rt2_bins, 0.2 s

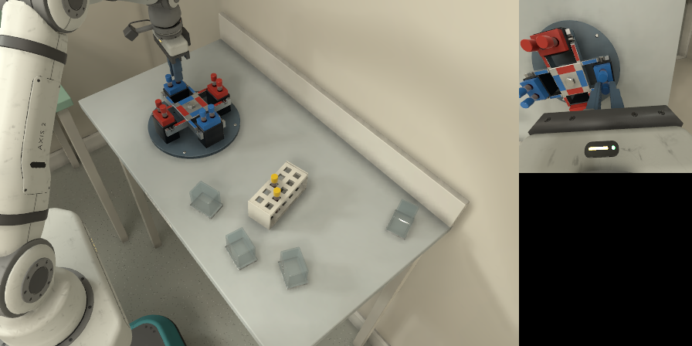R 519 426 113, 0 0 -100, 2 100 0, 14. Base. Camera 230 -432 818, 33 52 -79, 85 -53 1

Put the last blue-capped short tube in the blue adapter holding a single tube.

0 128 128 127 128 129 128 196 128 128 128
